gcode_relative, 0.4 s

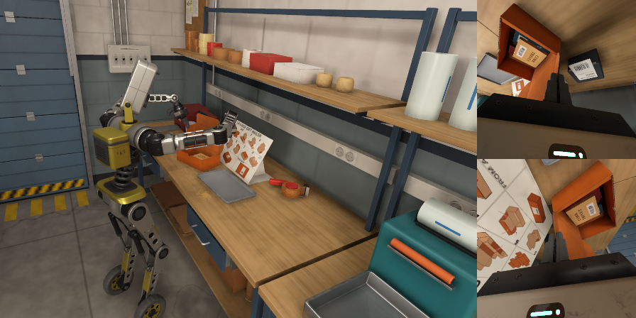R 587 -157 200, 21 46 -86, -91 41 0, 2. L 585 176 201, 21 -45 -87, 91 42 0, 2. Base. Camera -782 -1397 890, 71 57 -41, 65 -76 7

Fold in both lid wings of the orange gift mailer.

T1 G91 G1 X-23.8 Y17.4 Z-1.1 A0.2 B-1.0 C-26.4 S0.2
T2 G91 G1 X-23.5 Y-17.2 Z-0.6 A-0.5 B-1.0 C26.7 S0.0
